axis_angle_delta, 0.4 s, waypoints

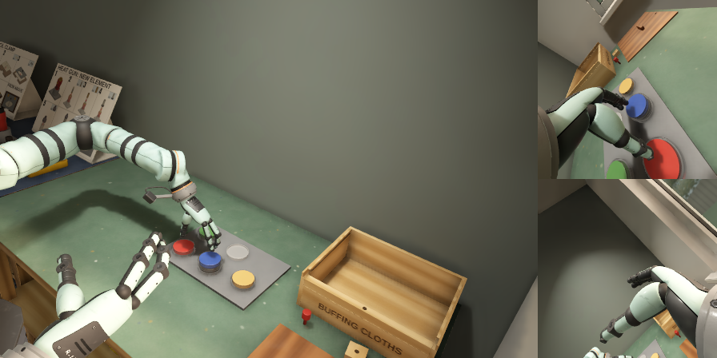R 438 -257 408, 9 98 15, 96 -12 25, 81, tips 13 -10 103, 18 89 104, 3 90 105. L 591 200 70, 0 2 -100, -75 66 1, 80, tips 13 7 104, 18 -86 105, 3 -85 105. Base. Camera 481 -625 693, 29 84 -46, 96 -27 10

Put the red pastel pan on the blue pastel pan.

right position: 0.0 0.0 0.0; rotation: 0.35 0.58 -0.73 0.1
left position: -2.6 3.4 0.0; rotation: -0.01 -0.01 1.00 42.1; gripper: 8.0; thumb: 0.0 0.0 0.0; index: 0.0 0.0 0.0; middle: 0.0 -0.1 0.0
base: 0.0 0.0 0.0
